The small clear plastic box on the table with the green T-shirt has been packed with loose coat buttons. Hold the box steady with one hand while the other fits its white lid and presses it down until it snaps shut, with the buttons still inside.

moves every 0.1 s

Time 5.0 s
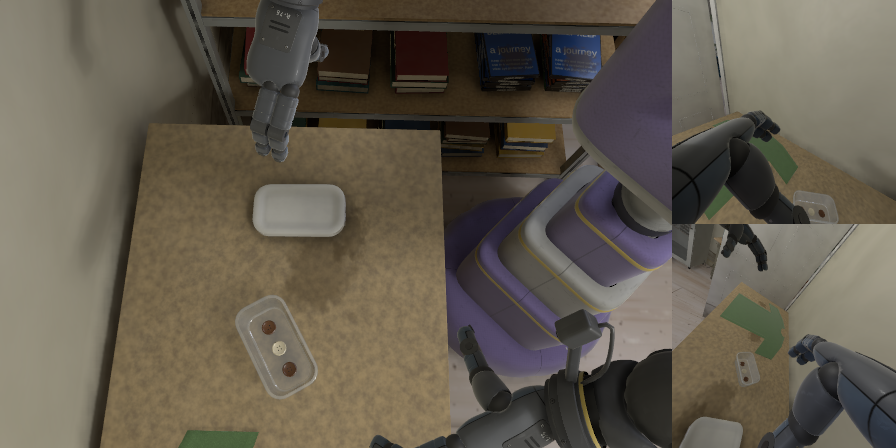C572 R486630328502600500464501407083t517473594i526608597m507608597e527563411 L517629252443567548562496579083t517523597i526394597m507394597e631614238

R491474479500489500500 L477483495512497513500t500497502i500504502m500502501e488497512
R492475480500490500500 L477483496512496513500t500489505i500509503m500505502e486494513
R494479483499492500500 L478483496511497512500t500499500i500501500m500500501e486491512
R496483487499493500500 L483487497509497510500t500497502i500503502m500501501e487489509
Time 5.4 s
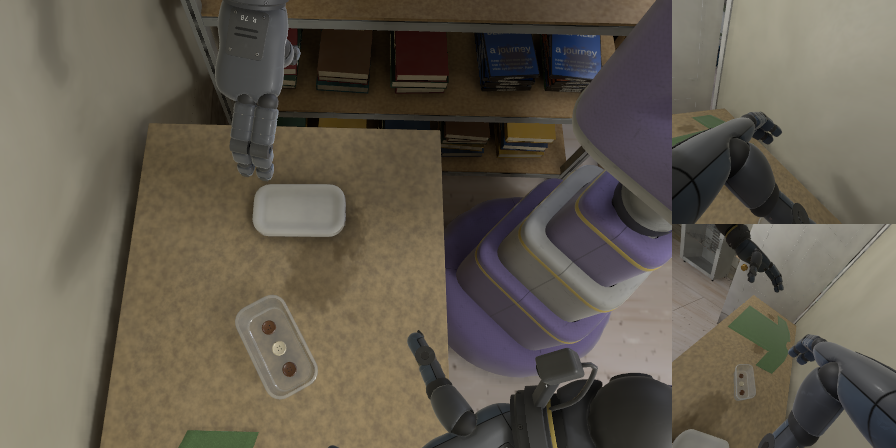C572 R482620319503600500478500403083t517473594i526608597m507608597e524560402 L506621250430545555559493581083t517517600i526399600m507399600e626612243

R498488492500495500500 L489490498506498507500t500506498i500497500m500497500e491489505
R500493496 L496494499503499504500t500504498e495492503
L501497499
hold
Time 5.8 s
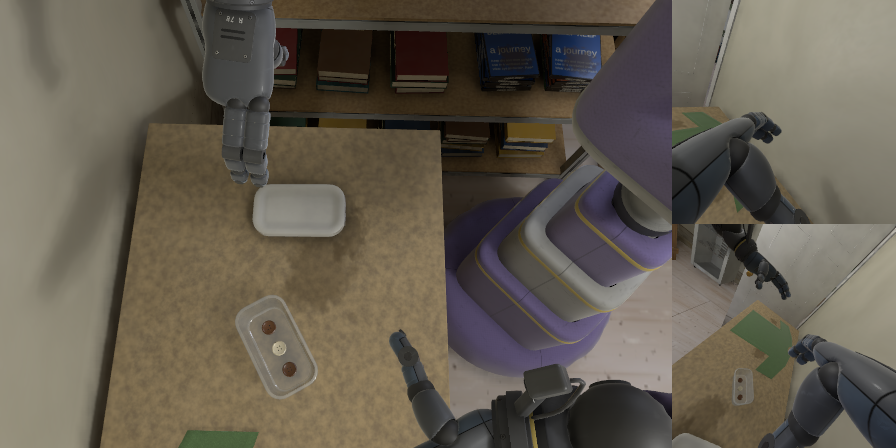C572 R481617317503600500482500402083t517473594i526608597m507608597e523560399 L502619250426537556558492581083t517522598i526396600m507396600e624609244

hold
R502498500
hold
R503497500 L503498501
R504497500 L504497501
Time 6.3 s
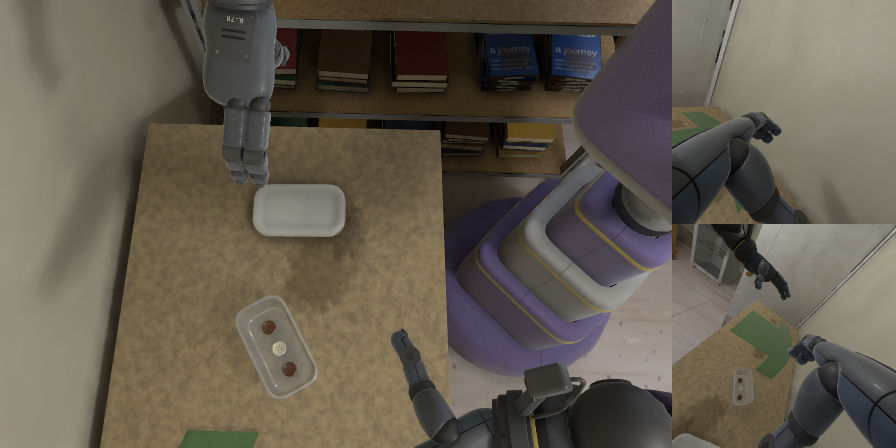C572 R481617317503600500482500402083t517473594i526608597m507608597e523560399 L503619250426537556558492581083t517522597i526396600m507396600e624609244

R504497500
L504498500
L503498500
hold
hold
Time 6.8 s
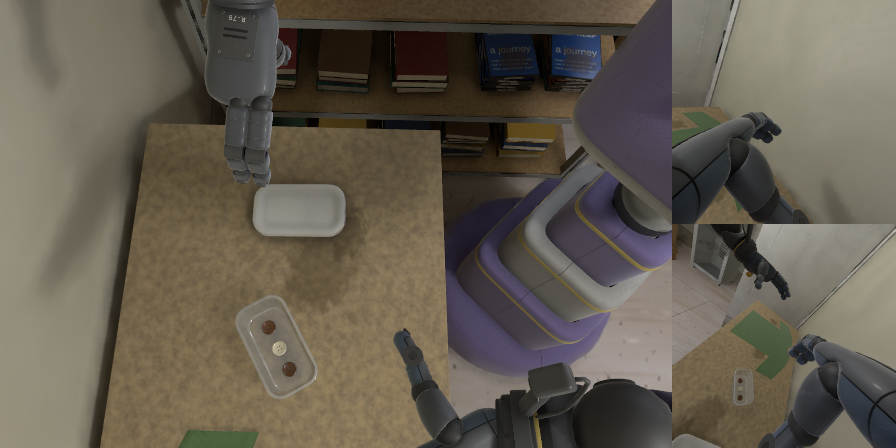C572 R481617317503600500482500402083t517473594i526608597m507608597e523559399 L503619250426537556558492581083t517522597i526396600m507396600e624609243

R502500500 L502500501
R502503500e499507498 L503503501e498508504
R502506500e499511498 L503507500e498515505
R502510501e499514498 L502511500e498518506
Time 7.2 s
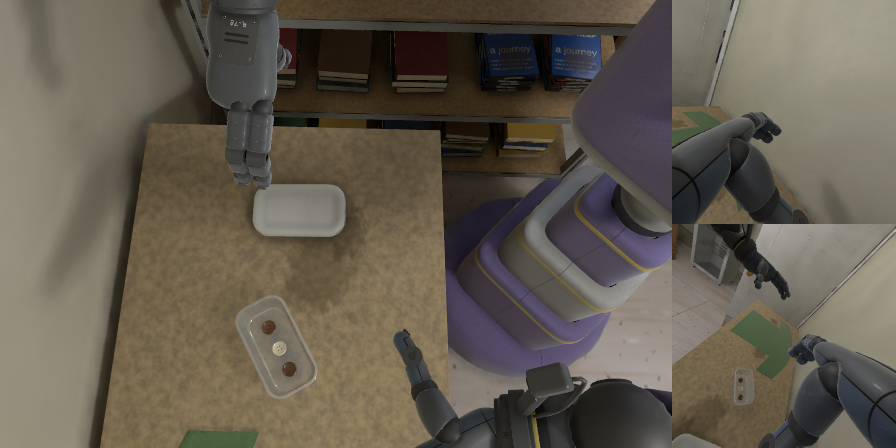C572 R481619317503600500482501402083t517473594i526608597m507608597e523562399 L503621250426537556558492581083t517522597i526396600m507396600e624613244

R502512500e499515498 L502512501e497519506
R502515500e499518498 L502516501e498521505
R502519500e499521498 L502519500e498524505
R502522500e498523498 L502522500e498526505
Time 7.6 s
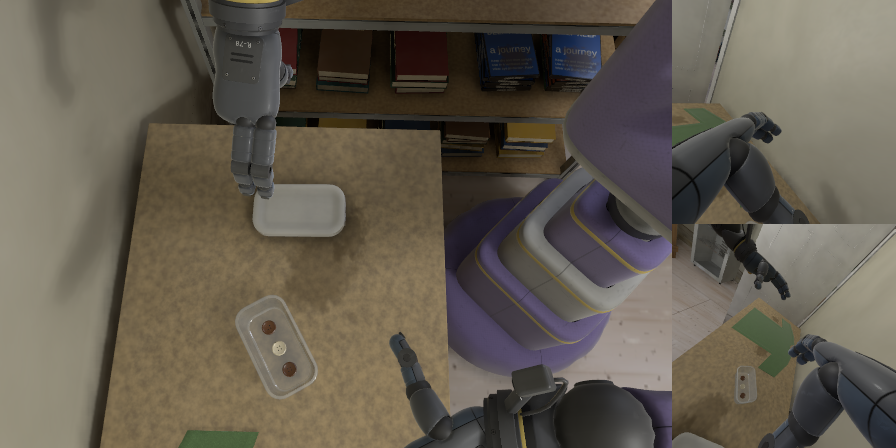C572 R481627317503600500482500402083t517473594i526608597m507608597e523569399 L503628250426537556558492581083t517522597i526396600m507396600e624623246

R502524500e498523498 L502524501e498527505
R502524500e498523498 L502523501e498526505
R502520500e498522498 L503520500e498524504
R503516500e499520498 L503516500e498521502
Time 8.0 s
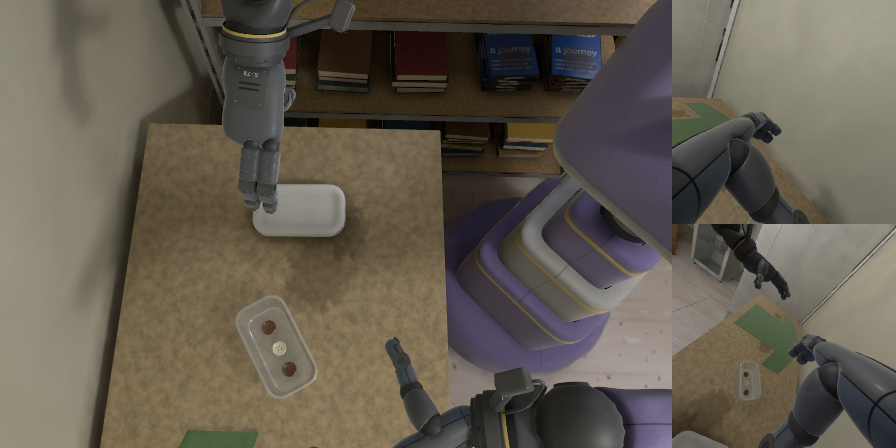C572 R481637316503600500482500402083t517473594i526608597m507608597e522579399 L503639250426537556558492581083t517522597i526396600m507396600e624634248

R503516500e499519498 L502517500e498521501
R502520501e498522498 L502521500e497523502
R502519500e498522498 L502520500e498523502
R502517500e498520498 L502517501e498522502
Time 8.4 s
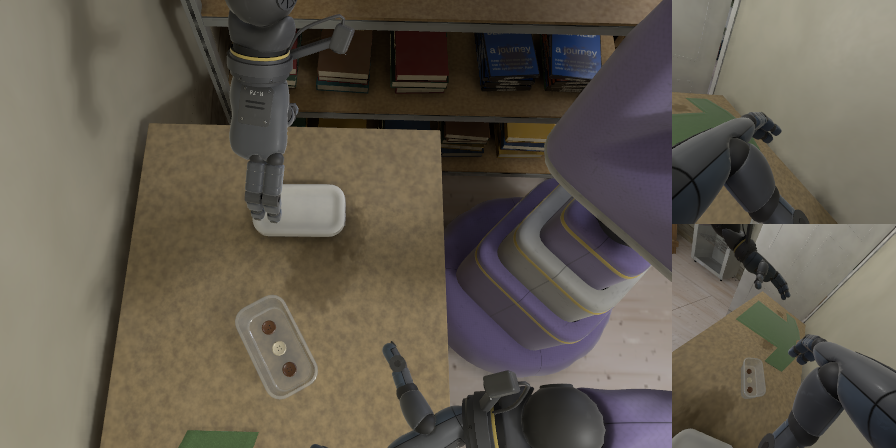C572 R481646317503600500482501402083t517473594i526608597m507608597e522588400 L503648250426537556558492581083t517522597i526396600m507396600e623645248

R502518500500500500500e498520498 L502518501e497522502
R502519500e498521498 L502518500e497522502
R502518500e498520498 L502518500e497522501
R502517500e498520498 L502517501e497522501
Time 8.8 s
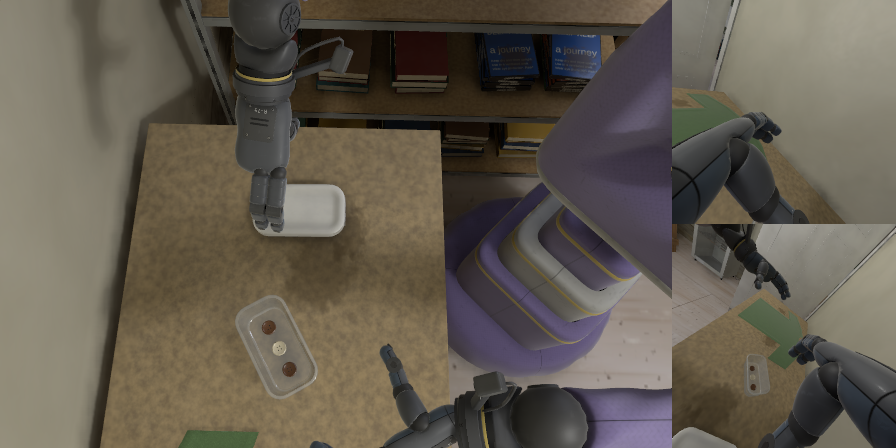C572 R481655316503600500482501402083t517473594i526608597m507608597e522597400 L503656250426537556558492581083t517522597i526396600m507396600e623655249

R502518500e498521498 L502518500501500500500e497522501
R502517500e498520498 L502518500e497522501
R502518500e498520498 L502519500e498523500
R501520500e497522498 L502520500e498524501
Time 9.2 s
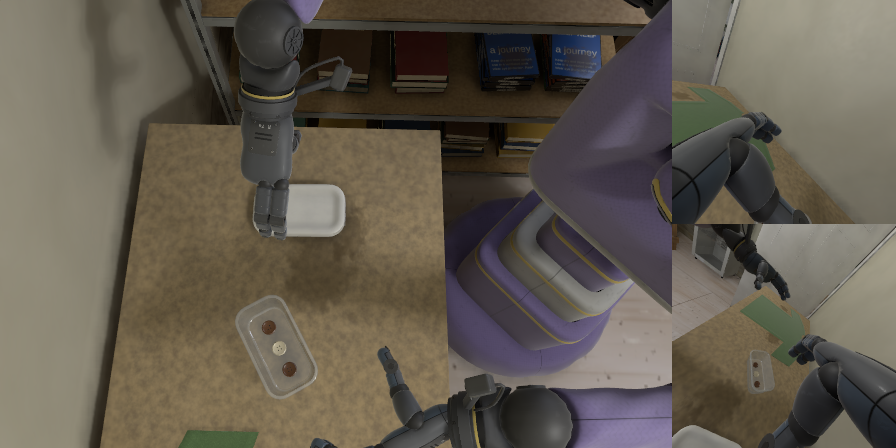C572 R481663316503600500482501402083t517473594i526608597m507608597e521605400 L503665250426537556558491581083t517522597i526396600m507396600e622666249

R501520500e497522498 L502520500e498524501
R502519500e497521499 L502519500e497523501
R502517500e498520499 L502517500e497522500
R502517501e498520499 L502516500e497522500
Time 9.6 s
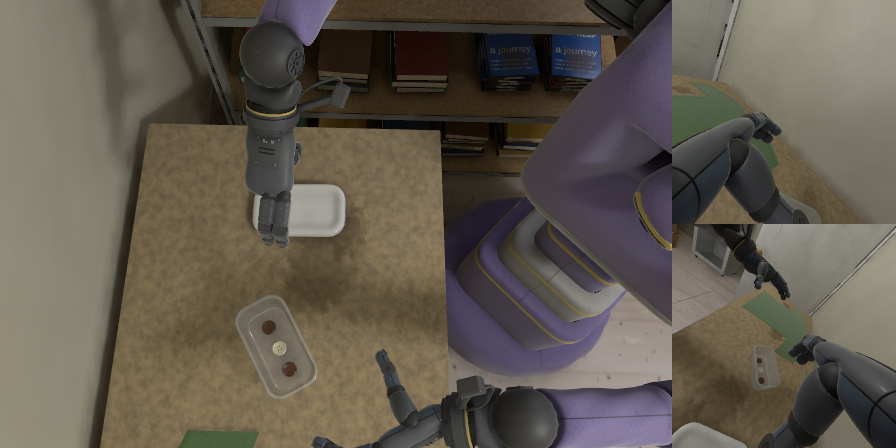C572 R481672316503600500482501402083t517473594i526608597m507608597e520615401 L503674250426537556558492581083t517522597i526396600m507396600e622676249

R502517501e498520499 L502517501e497523500
R502519500e497521498 L502520501e497524501
R502519500e497521498 L501520500e497524501
R502518500e497521498 L501519500e496524500
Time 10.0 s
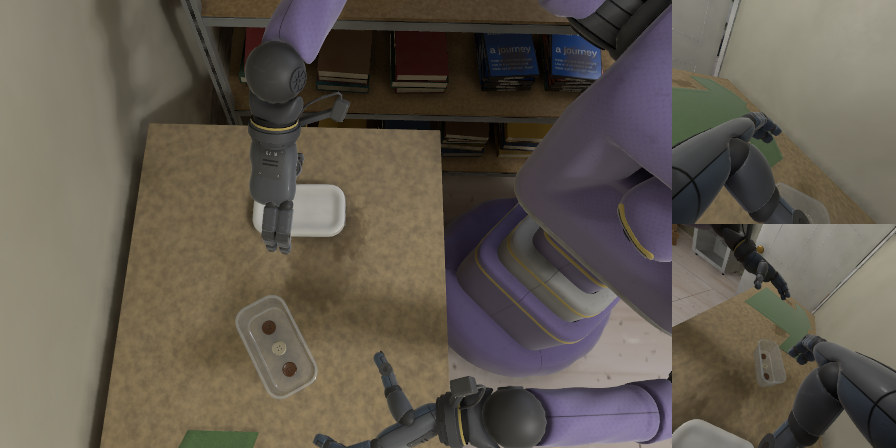C572 R481681316503600500482501402083t517473594i526608597m507608597e520624401 L503683250426537556557491581083t517522597i526396600m507396600e621687249

R502519500e497522499 L502518500e497524500
R502519500e497522499 L502518500e497524501
R501517500e497521499 L502517501e496523500
R501517500e497521498 L502518501e496524500
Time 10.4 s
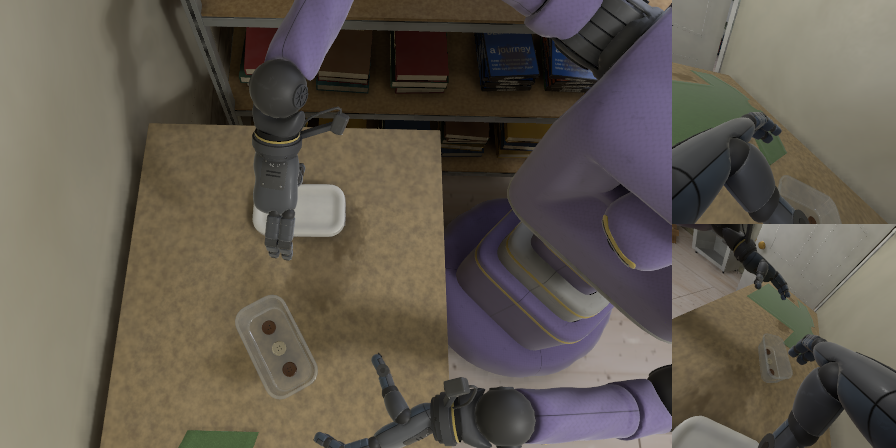C572 R481690316503600500482501402083t517473594i526608597m507608597e519633402 L503691250426537556558492581083t517522597i526396600m507396600e620698250

R502518500e497521499 L502519500e497525501
R502518500e497522499 L502519500e496524501
R502518500e497522499 L501518500e496524501
R502518500e497521499 L501517500e496524501
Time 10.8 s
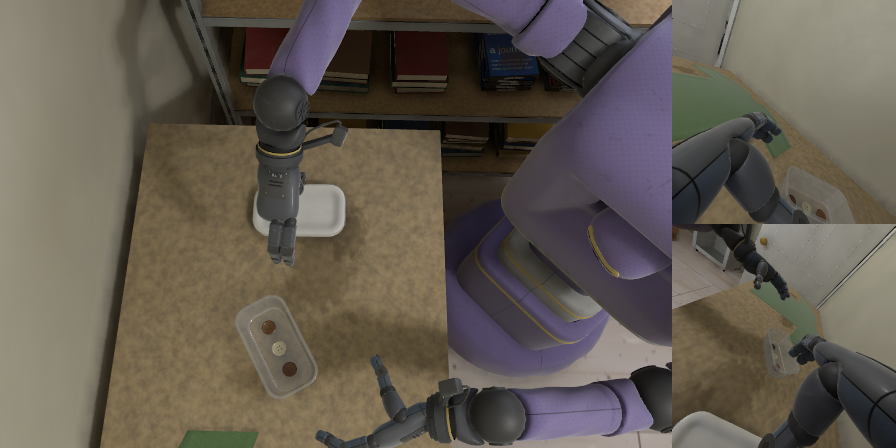C572 R481698316503600500482501402083t517473594i526608597m507608597e518643403 L503700250426537556558492581083t517522597i526396600m507396600e620710250

R502518501e497522499 L502518500e496525501
R502517501e497522500 L502517501e496525501
R502519500e496523499 L502519501e496526502
R501519500e496523499 L502519500e496526502
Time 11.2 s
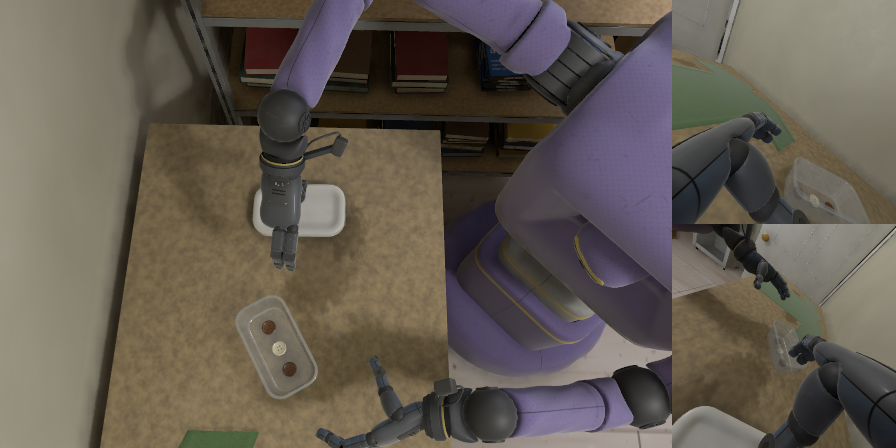C572 R481707316503600500482500402083t517473594i526608597m507608597e517653404 L503709250426537556558491581083t517522597i526396600m507396600e618721251

R502518501e497523500 L502519500e496526502
R502516501e497523500 L501516500e495525503
R502513500e497523500 L502512501e494524502
R502510500e497519500 L502509501e494520502
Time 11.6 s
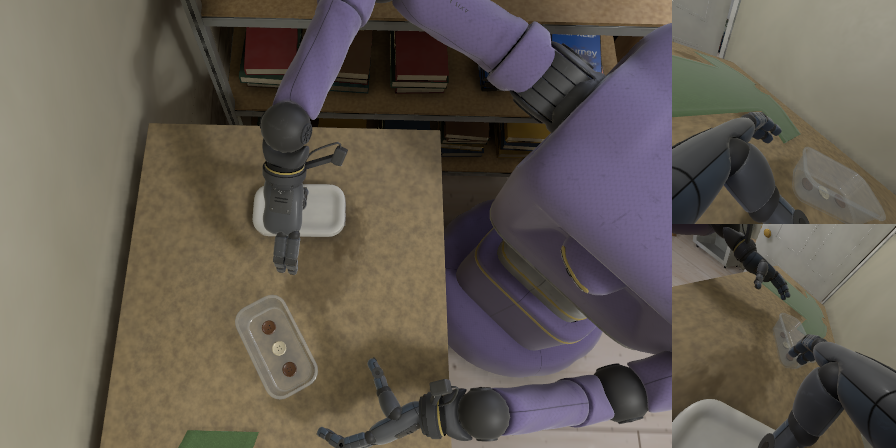C572 R481715316503600500482500402083t517473594i526608597m507608597e516663405 L503716250426537556558491581083t517522597i526396600m507396600e617733252

R502506501e498511499 L502506500e496513504
R502503501e499504499 L502503500e497507505
L502500501e498502504
Le499500502
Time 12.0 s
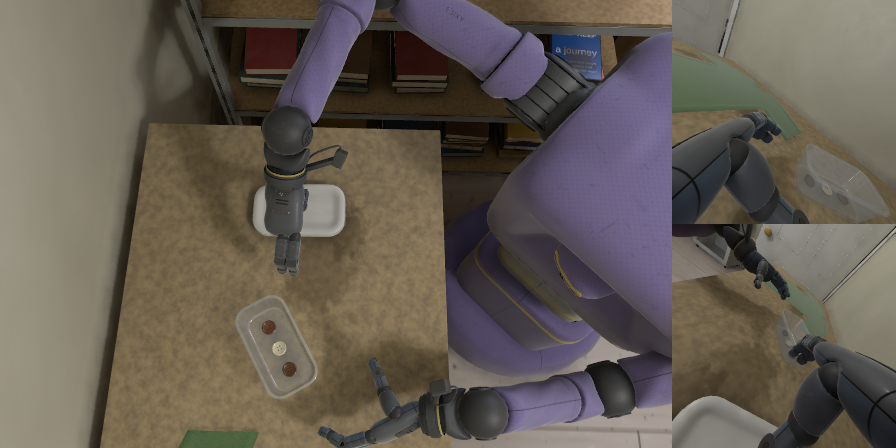C572 R481717317503600500482500402083t517473594i526608597m507608597e516667405 L503718250426537556558492581083t517522597i526396600m507396600e615737254

R502499500
hold
hold
R501500508500498500500 L493503498501501501500e498495492
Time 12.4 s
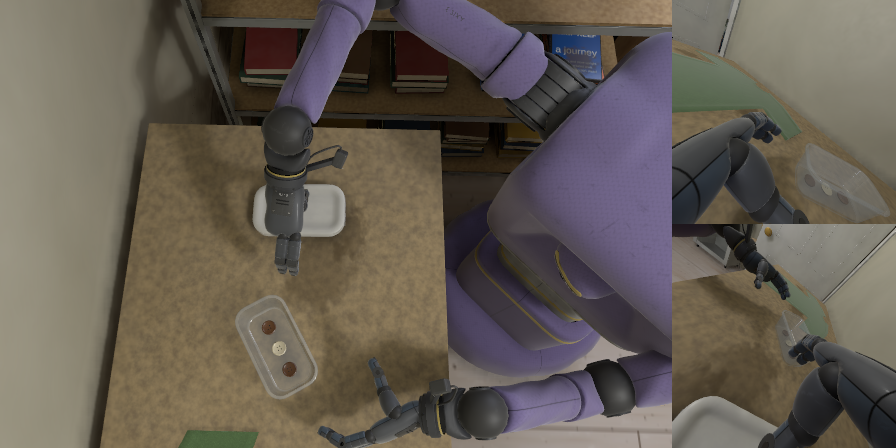C572 R481717317503600500483501402083t517473594i526608597m507608597e516667405 L503718250426537556558491581083t517522597i526396600m507396600e615737254

R500502517500495500500 L484508495502501502500e495489485
R499504526499493499500 L476512492503501504500e491482480
R500505531499491498500 L471514491504502504500e486475480
R500505528500492499500 L474513490504502504500e485473483
